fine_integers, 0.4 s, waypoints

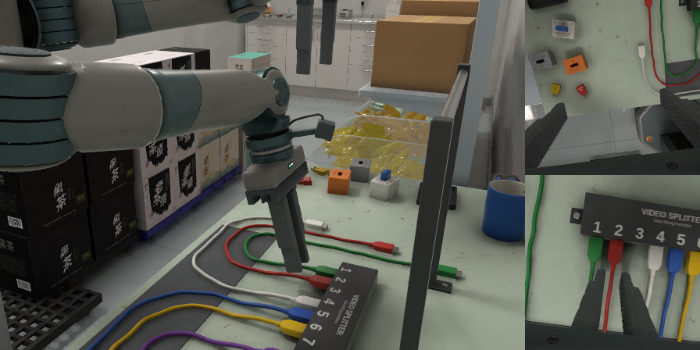R 661 108 862, 26 0 -97, 0 -100 0, 20. L 583 398 1119, 0 0 -100, 0 -100 0, 128. Camera 876 -518 1256, -37 85 -36, 91 41 1
66119,10757,86179,31113,-9,4068,2028,58272,39813,111873,31395,21,-30,12800

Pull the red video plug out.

66856,10775,83982,31121,-20,4161,2028,58275,39818,111864,31405,21,-15,12800
